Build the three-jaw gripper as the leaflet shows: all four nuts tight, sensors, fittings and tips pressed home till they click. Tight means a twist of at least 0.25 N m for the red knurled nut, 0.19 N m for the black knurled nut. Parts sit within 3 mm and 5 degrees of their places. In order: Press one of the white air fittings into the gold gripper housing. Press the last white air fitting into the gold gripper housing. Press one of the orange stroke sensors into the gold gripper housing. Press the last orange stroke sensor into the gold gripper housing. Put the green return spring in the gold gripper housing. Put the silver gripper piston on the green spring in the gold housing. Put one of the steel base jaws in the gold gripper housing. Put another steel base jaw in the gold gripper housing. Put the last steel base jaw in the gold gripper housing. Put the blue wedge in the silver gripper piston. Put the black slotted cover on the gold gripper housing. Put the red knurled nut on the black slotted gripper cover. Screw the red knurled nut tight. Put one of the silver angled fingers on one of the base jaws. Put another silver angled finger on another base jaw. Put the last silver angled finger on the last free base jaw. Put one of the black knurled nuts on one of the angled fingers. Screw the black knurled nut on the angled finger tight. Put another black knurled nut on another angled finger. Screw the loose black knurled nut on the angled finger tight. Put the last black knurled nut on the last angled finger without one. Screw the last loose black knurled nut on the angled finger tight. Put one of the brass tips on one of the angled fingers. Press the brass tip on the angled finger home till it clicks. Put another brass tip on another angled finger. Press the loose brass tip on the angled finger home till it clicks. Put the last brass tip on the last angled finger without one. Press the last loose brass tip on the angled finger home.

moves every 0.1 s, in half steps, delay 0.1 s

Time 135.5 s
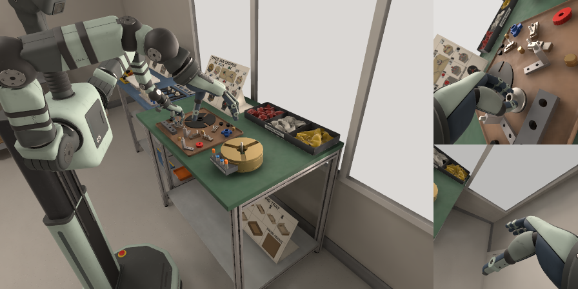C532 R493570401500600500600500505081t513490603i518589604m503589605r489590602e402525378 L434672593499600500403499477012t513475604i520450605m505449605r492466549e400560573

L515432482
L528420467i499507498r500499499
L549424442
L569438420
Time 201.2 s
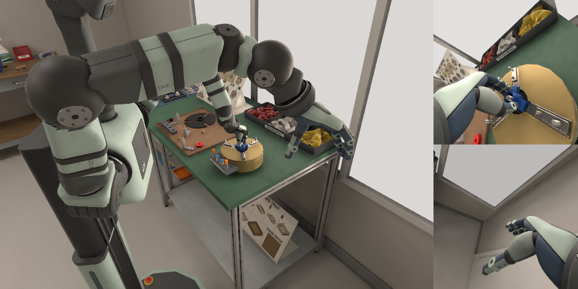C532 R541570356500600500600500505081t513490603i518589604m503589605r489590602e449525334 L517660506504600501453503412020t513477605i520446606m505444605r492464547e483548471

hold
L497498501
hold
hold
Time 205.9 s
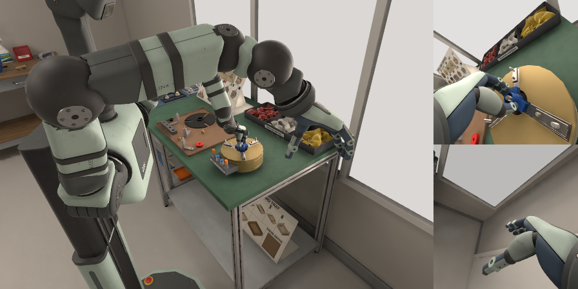C532 R541570356500600500600500505081t513490603i518589604m503589605r489590602e449525334 L517660506508600502456505411019t512478604i519447605m505445605r492464547e483549471

hold
hold
hold
L498498499
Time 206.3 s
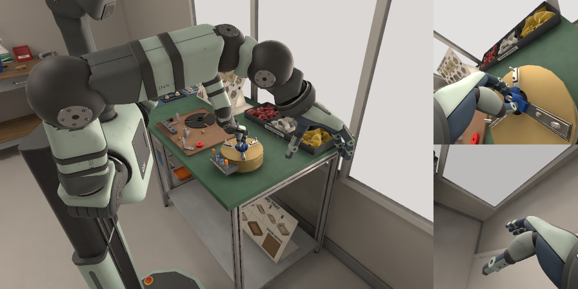C532 R541570356500600500600500505081t513490603i518589604m503589605r489590602e449525334 L517660506508600501456505411019t512478604i519447605m505445605r492464547e483549471

hold
hold
L499500502500498500500
L499500502500496500500
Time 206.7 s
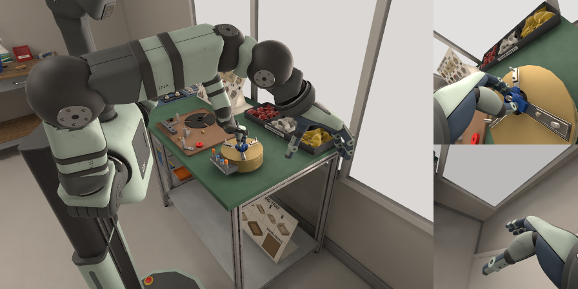C532 R541570356500600500600500505081t513490603i518589604m503589605r489590602e449525334 L517660506508600501456505410019t512478604i519447605m505445605r492464547e483549471

L497500503
L495498503
L496500501500506500500
L496500499500510500500
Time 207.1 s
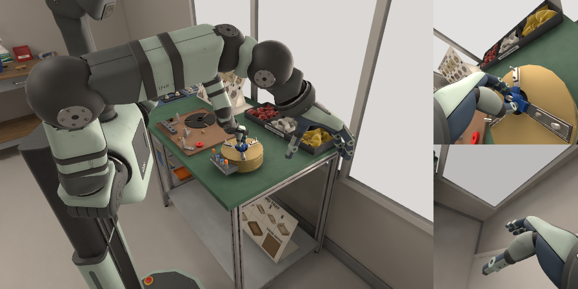C532 R541570356500600500600500505081t513490603i518589604m503589605r489590602e449525334 L517660507508600502457505410019t512478604i519447605m505445605r492464547e483549471

L497500497500508500500
hold
L499500496500496500500
L501502496500490500500
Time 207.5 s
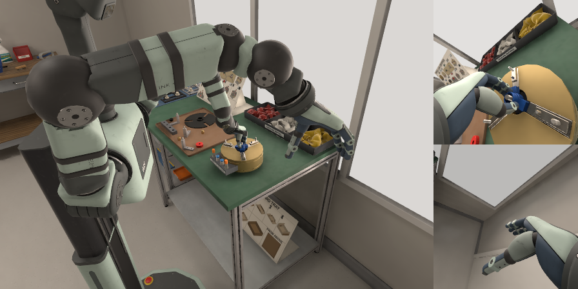C532 R541570356500600500600500505081t513490603i518589604m503589605r489590602e449525334 L517661506508600501453505412019t513478604i519447605m505445605r492464547e483549471

L503500499500490500500
L502500501500492500500
L501500503501500498500
L499500504501508498500
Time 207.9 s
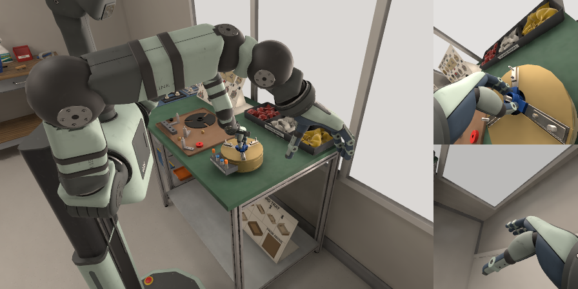C532 R541570356500600500600500505081t513490603i518589604m503589605r489590602e449525334 L518662506507600502459505409019t512478604i519447605m505445605r492464547e484550470

Lt500486496i499506498m501507497
L496500501500502500500
hold
hold
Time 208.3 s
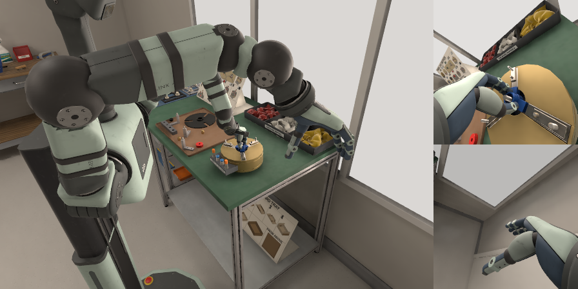C532 R541570356500600500600500505081t513490603i518589604m503589605r489590602e449525334 L517662506508600502456505410020t513478604i519447605m506445605r492464547e484550470

hold
L498500499
L498504499
L498508499
L497510501
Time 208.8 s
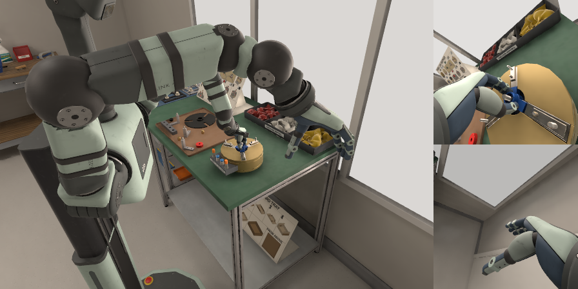C532 R541570356500600500600500505081t513490603i518589604m503589605r489590602e449525334 L517663506508600502456505410020t513478604i519447605m506445605r492464547e485551470

L498510499
L498498499
hold
hold
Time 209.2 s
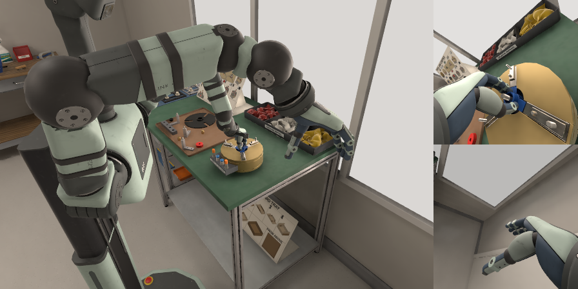C532 R541570356500600500600500505081t513490603i518589604m503589605r489590602e449525334 L517663506508600502456505410019t513478604i519447605m506445605r492464547e485552471

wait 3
Lt499489497i500504499m499505498
Lt500496499i500501499m500502499
L498498499t500501500i500499500m500499500
hold
L497498501t500501500i500499500m500499500
Lt500501500
Lt500503500i500497500m500497500
Lt500507500i500492500m500494500r500501502
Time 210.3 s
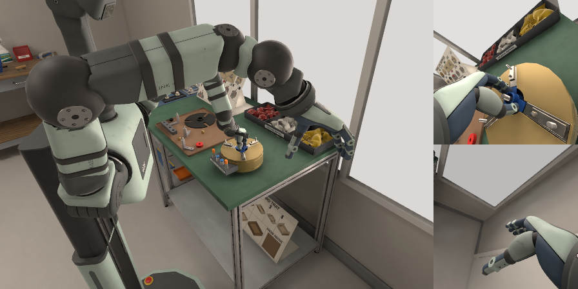C532 R541570356500600500600500505081t513490603i518589604m503589605r489590602e449525334 L517663506508600502456505411024t513480604i519445605m506443605r492464547e485551471

Lt500506500m500494500r500501504
Lt500503500r500501505
Lr500501505
L498498499r500501504
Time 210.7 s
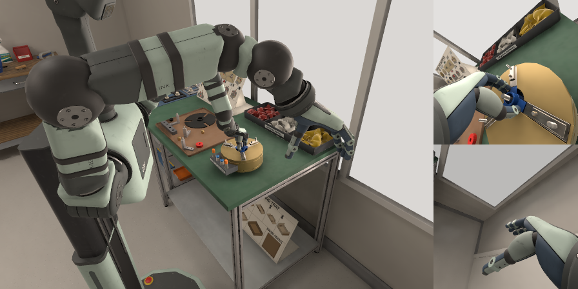C532 R541570356500600500600500505081t513490603i518589604m503589605r489590602e449525334 L517663506508600502456505411036t513486604i519437605m506437605r492465551e485551471

Lr500501503
L498496499r500500502
L497492501
L497486501
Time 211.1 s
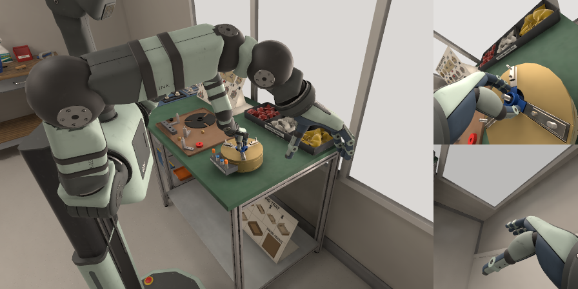C532 R541570356500600500600500505081t513490603i518589604m503589605r489590602e449525334 L517662506508600502456505411036t513485604i519437605m506436605r492466555e485551470

L497482501
L498474499
L497464501
L494456506
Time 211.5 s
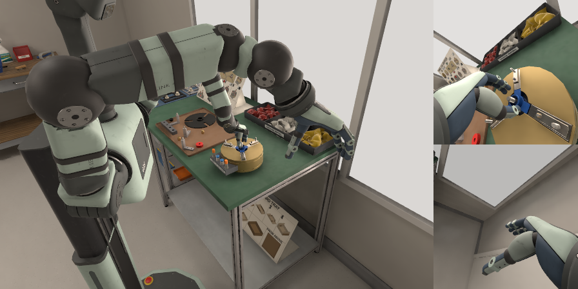C532 R541570356500600500600500505081t513490603i518589604m503589605r489590602e449525334 L517658506508600502456505411036t513485604i519437605m506436605r492466555e483548470

L488452517500498500500
L477462545499496502500
L462476576499494502500
L452490600499492502500
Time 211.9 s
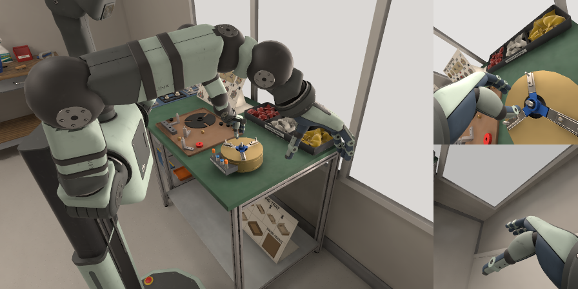C532 R541570355500600500600500505081t513490603i518589604m503589605r489590602e449525334 L514649513507600502457505410036t513485604i519437605m506436605r492466555e476540474

L446500613499490502500
L442506616499488502500
L440510615499488502500
L441512613499490502500
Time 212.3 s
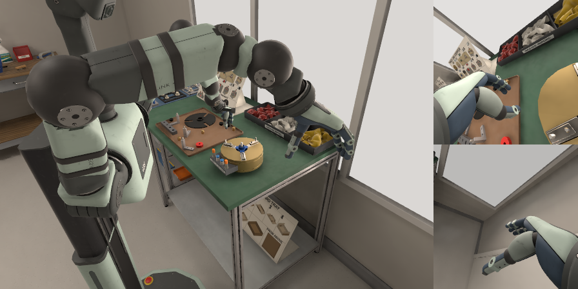C532 R541570356500600500600500505081t513490603i518589604m503589605r489590602e449525334 L502650537505600501465503406036t513485604i519437605m506436605r492466555e469539491

L441514613499490502500
L444516612499490502500
L444518612499490502500
L441522613501488503500
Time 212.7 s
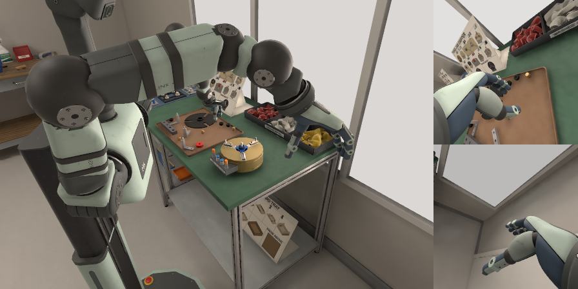C532 R541570356500600500600500505081t513490603i518589604m503589605r489590602e449525334 L489654562503600501472502404036t513485604i519437605m506436605r492466555e462544507

L444524610501488503500
L444524610499490502500
L442524609499490502500
L444524604499490502500
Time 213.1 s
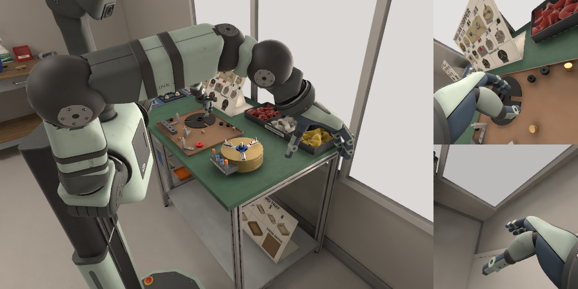C532 R541570356500600500600500505081t513490603i518589604m503589605r489590602e449525334 L475660589501600500481500402036t513485604i519437605m506436605r492466555e454557524

L447526602501490503500
L454526588502492501500
L463528572500494500500
L476534547500494500500
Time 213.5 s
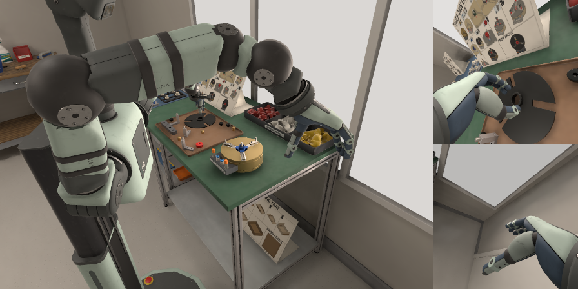C532 R541570356500600500600500505081t513490603i518589604m503589605r489590602e449525334 L465666607499600500486499401036t513485604i519437605m506436605r492466555e450568531

L485538525
L493530508
L496518501
L497508497
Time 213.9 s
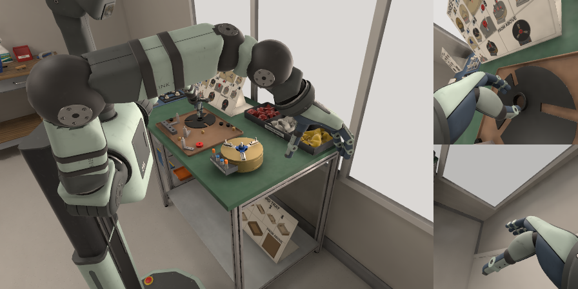C532 R541570356500600500600500505081t513490603i518589604m503589605r489590602e450525334 L463674613499600499488499401036t513485604i519437605m506436605r492466555e447579535

hold
hold
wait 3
L499496496
hold
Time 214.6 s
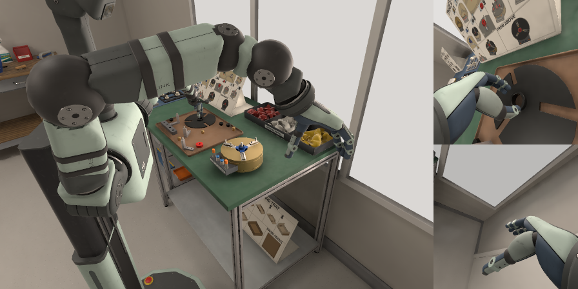C532 R541570356500600500600500505081t513490603i518589604m503589605r489590602e450525334 L463674613499600500488499401036t513485604i519437605m506436605r492466555e446580535

L499496496
hold
hold
L496504499t500502500i500498500m499498500
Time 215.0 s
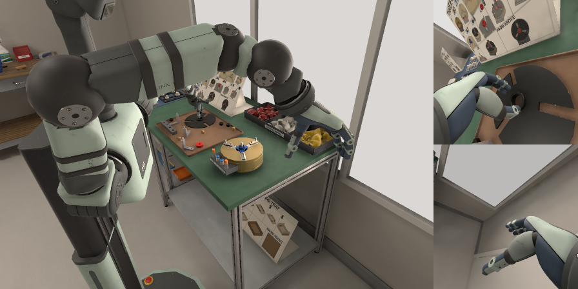C532 R541570356500600500600500505081t513490603i518589604m503589605r489590602e450525334 L463674612499600500488500401036t513485604i519437605m506436605r492466555e447579535

L496510499t500505500i500494500m499495500
L496516499t500508500i500492500m500492500
L496518499t500506500
L494516498
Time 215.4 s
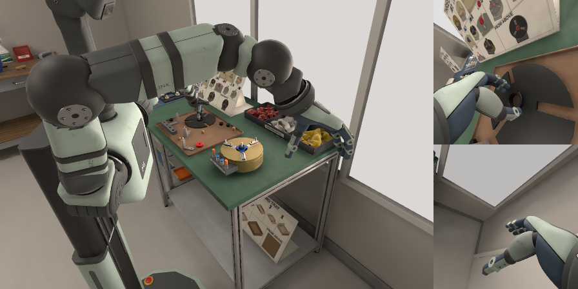C532 R541570356500600500600500505081t513490603i518589604m503589605r489590602e450525334 L463677613499600500488499401047t512491604i519431605m505431605r492466555e447582536

L497512497
hold
L499498497502498501500
hold
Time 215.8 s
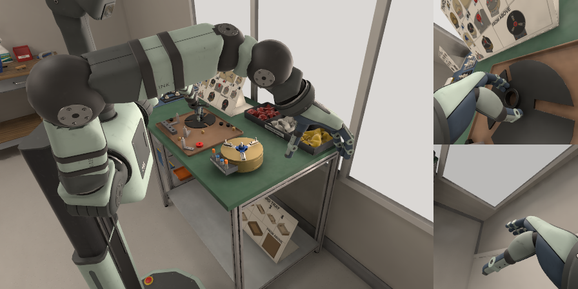C532 R541570356500600500600500505081t513490603i518589604m503589605r489590602e450525334 L462680613499600500488500401051t512493604i519429605m506428605r492466555e446584536

L499498497500500500500
hold
Lt500498500i500502500m500502500
Lt500494500i500505500m500505500
hold
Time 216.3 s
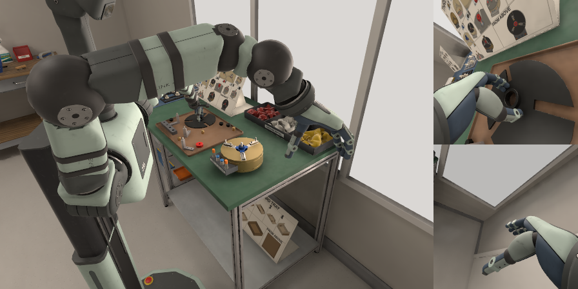C532 R541570356500600500600500505081t513490603i518589604m503589605r489590602e450525334 L462680613499600500489500401051t512492604i519429605m506428605r492466555e447584536

Lt500495500i500505500m500505500
Lt500496500i500505500m500505500
Lt500496500i500505500m500505500
Lt500496500i500505500m500505500
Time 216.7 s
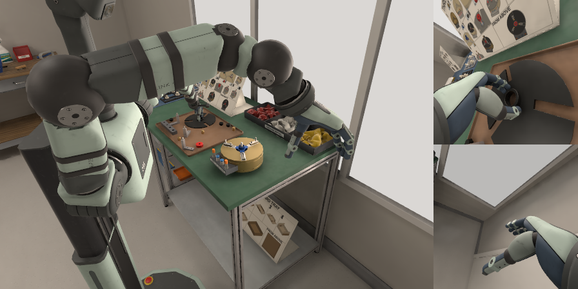C532 R541570356500600500600500505081t513490603i518589604m503589605r489590602e450525334 L462680613499600500489500401039t513487605i519435605m506435605r492466555e447584536

Lt500501500i500505500m500505500
Li501500500m500505500
Lt500494499i500502499m500502499
Lt501481496i499506498m499505498r500500498
Lt502477495i499509498m499507497
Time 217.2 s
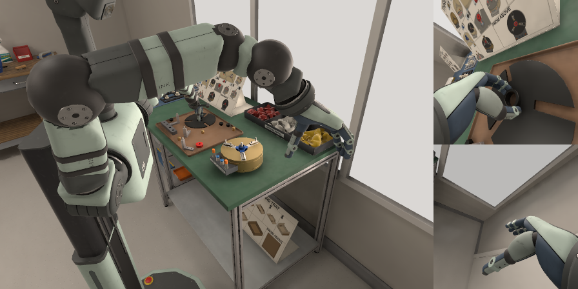C532 R541570356500600500600500505081t513490603i518589604m503589605r489590602e450525334 L462680613499600500489500401034t513486604i520439605m506439605r492466555e447584536

L497496497r500500497
Li499510498m500510497
Lt501480495i499511498r500500498
L498494499t501479495r500500498
L499492497t501478494r500500498
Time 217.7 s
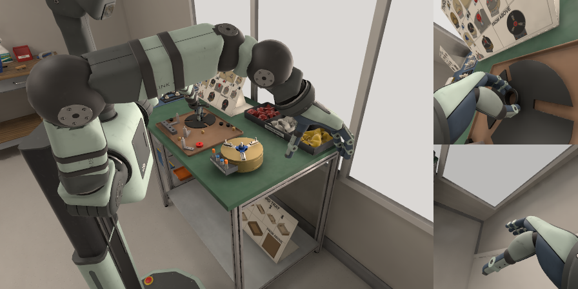C532 R541570356500600500600500505081t513490603i518589604m503589605r489590602e449525334 L462680613499600500489500401031t513483604i520440605m505439605r492466552e447584536

L499488497m500511497r500500498
L499482497t502475492i498513497m500512496r500500498
L499472497t502472491i498514496m500514495r500500498
L499466496t502473491r500499498
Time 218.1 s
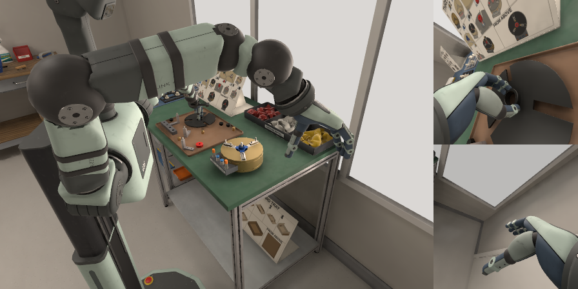C532 R541570357500600500600500505081t513490603i518589604m503589605r489590602e449525334 L462678613499600500489500401031t513483604i520440605m505439605r492466549e447583536

L500456494
L502448488500502500500
L511438472500504500500
L520430452500506500500r499499499
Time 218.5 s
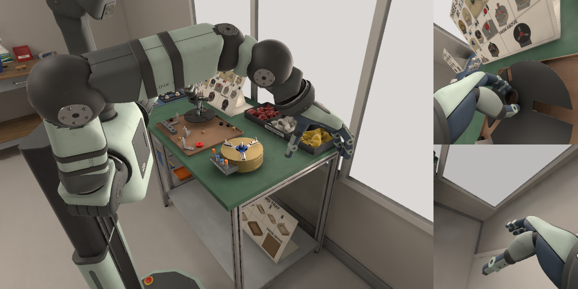C532 R541570356500600500600500505081t513490603i518589604m503589605r489590602e449525334 L463669611499600500488500401030t512483604i520440605m506439605r492465548e447575534

L529422432501510498500
L537422415500512500500
L543436403500514500500
L548454394500516500500
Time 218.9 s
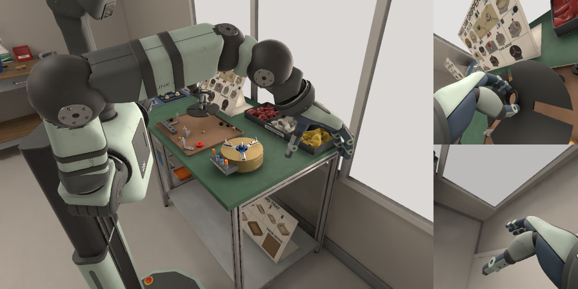C532 R541570356500600500600500505081t513490603i518589604m503589605r489590602e449525334 L471654596499600500480500402030t512483604i520440605m506439605r491464547e451557525

L551468391500516500500
L552472389500516500500
L553476387500518500500
L553476387500518500500
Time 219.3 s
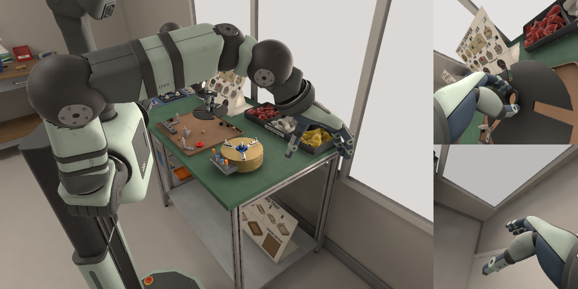C532 R541570356500600500600500505081t513490603i518589604m503589605r489590602e449525334 L483648572500600501468501405030t512483604i520440605m506439605r491464547e456543512

L553478387498516499500
L550480388498516499500
L551486386500516500500
L551490386499516502500
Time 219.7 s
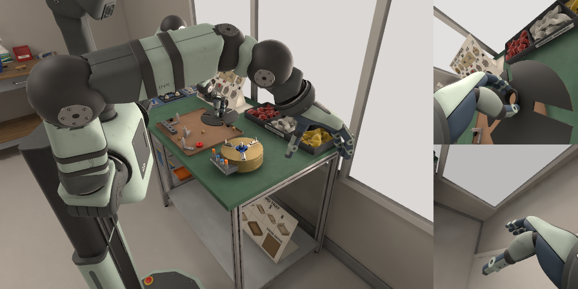C532 R541570356500600500600500505081t513490603i518589604m503589605r489590602e449525334 L495644548500600501457501410030t512483604i520440605m506439605r491464547e461536497

L553494387499518502500
L553498387500518500500
L549502390500516500500
L547506398500514500500
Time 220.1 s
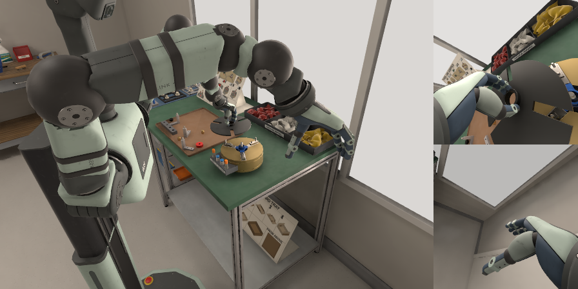C532 R541570356500600500600500505081t513490603i518589604m503589605r489590602e449525334 L507644524500600501445500416030t512483604i520440605m506439605r491464547e468534481

L539518414498512499500t504473491
L529528434498510499500
L516538463
L506542487501504498500
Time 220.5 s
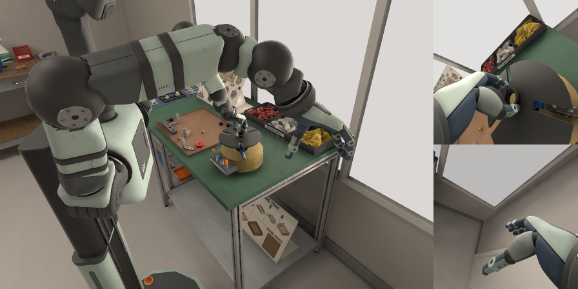C532 R541570356500600500600500505081t513490603i518589604m503589605r489590602e449525334 L516649507500600500438500421030t513483604i520440605m506439605r491464547e474537469

L501532498
L498518499
hold
L496498499
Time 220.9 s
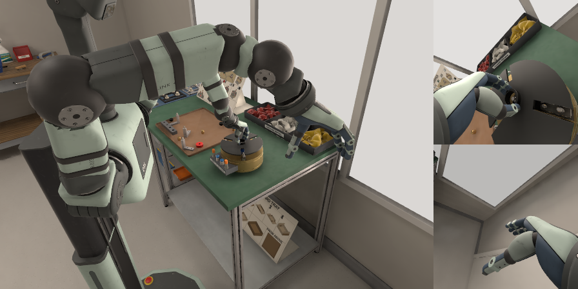C532 R541570356500600500600500505081t513490603i518589604m503589605r489590602e449525334 L517656506500600501437501422030t513483604i520440605m506439605r491464547e479543468

hold
hold
hold
L497496501
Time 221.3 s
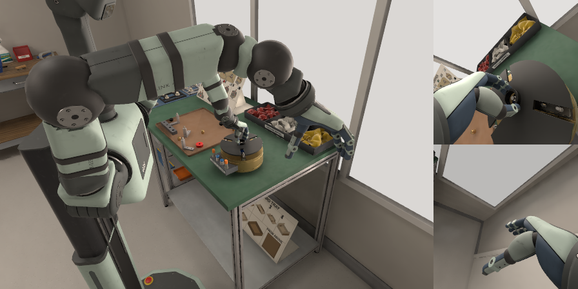C532 R541570356500600500600500505081t513490603i518589604m503589605r489590602e449525334 L517656506500600501437501422030t513483604i520440605m506439605r491464547e479544468

L497496503
L497496503
hold
L496496501
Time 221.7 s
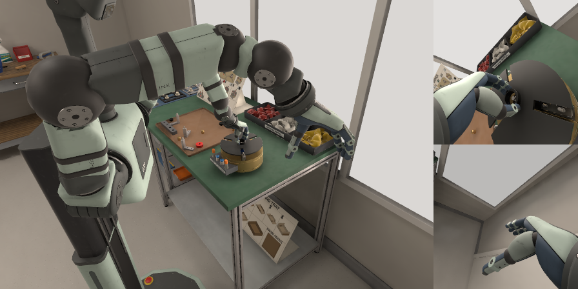C532 R541570356500600500600500505081t513490603i518589604m503589605r489590602e449525334 L516656507500600501438501422030t513483604i520440605m506439605r491464547e479544469

hold
Lt502473491
L498498499500498500500
L501500498
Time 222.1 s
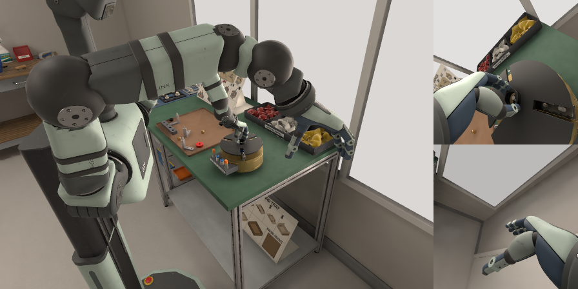C532 R541570356500600500600500505081t513490603i518589604m503589605r489590602e449525334 L516656507500600501438501422030t513483604i520440605m506439605r491464547e479544469

L501502498500498500500
L501502498500496500500
L498502499
hold
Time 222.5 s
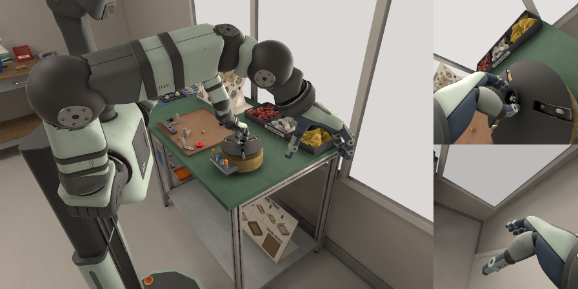C532 R541570356500600500600500505081t513490603i518589604m503589605r489590602e449525334 L517657506500600501439501420030t513483604i520440605m506439605r491464547e480545468

hold
hold
L498496499
L498498499
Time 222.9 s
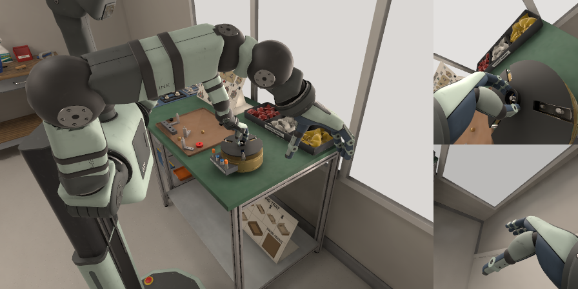C532 R541570356500600500600500505081t513490603i518589604m503589605r489590602e449525334 L517657506500600501440501420030t513483604i520440605m506439605r491464547e481545468

L498500499
L498504499
L498506499
L498508499
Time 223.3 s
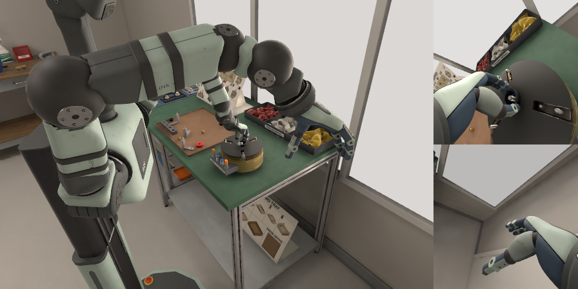C532 R541570356500600500600500505081t513490603i518589604m503589605r489590602e449525334 L517659506500600501440501420030t513483604i520440605m506439605r491464547e481546468

L498508499
L497508501
L498508499
L498496499
